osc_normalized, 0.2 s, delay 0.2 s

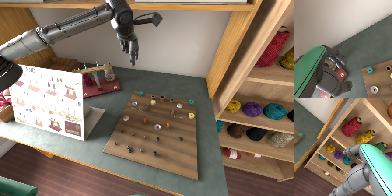R 352 -371 435, 0 0 -100, 100 0 0, 96, tips 15 -12 123, 21 106 124, 4 106 125, -13 107 122, -28 104 102. L 590 183 271, -1 4 -100, -98 -19 0, 40, tips 15 -19 124, 24 -74 125, 6 -74 125, -10 -40 66, -22 -39 60. Base. Head 12 39. Camera 126 18 508, 70 17 -70, 21 -98 -2

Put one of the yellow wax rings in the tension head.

[0.000, 0.000, 0.000, 0.000, 0.000, 0.000, -1.00, 0.000, 0.000, 0.000, 0.000, 0.000, 0.000, 0.000, 0.000, 0.000, 0.000, 0.000, 0.000, 0.000, 0.000, 0.000, -0.053, -0.276, -0.071, -0.006, 0.001, -0.142, 0.18, 0.000, 0.000, 0.000, 0.000, 0.000, 0.000, 0.000, 0.000, 0.000, 0.000, 0.000, 0.000, 0.000, 0.000, 0.000, 0.000, 0.000, 0.000, 0.000, 0.000]
